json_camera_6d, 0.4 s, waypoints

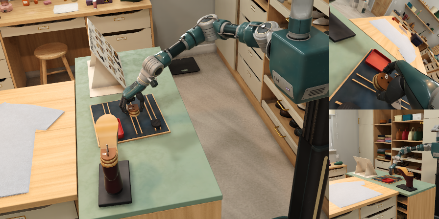R -137 4 1880, 5 84 55, -97 17 -16, 46, tips 15 16 124, 23 77 125, 7 77 125, -10 41 57, -21 40 52. Base. Camera 1129, -6 -83 -56
{"arm": {"position": [-0.137, 0.004, 1.880], "rotation": [0.227, 0.524, -0.821, -0.973, 0.167, -0.162], "gripper": 0.046, "thumb": [0.015, 0.016, 0.124], "index": [0.023, 0.077, 0.125], "middle": [0.007, 0.077, 0.125], "ring": [-0.010, 0.041, 0.057], "little": [-0.021, 0.040, 0.052]}, "base": [0.000, 0.000, 0.000]}

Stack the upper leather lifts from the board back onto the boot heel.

{"arm": {"position": [-0.149, -0.035, 1.783], "rotation": [0.182, 0.530, -0.828, -0.982, 0.142, -0.125], "gripper": 0.031, "thumb": [0.016, 0.031, 0.122], "index": [0.023, 0.069, 0.124], "middle": [0.006, 0.070, 0.123], "ring": [-0.011, 0.042, 0.057], "little": [-0.021, 0.040, 0.051]}, "base": [0.000, 0.000, 0.000]}
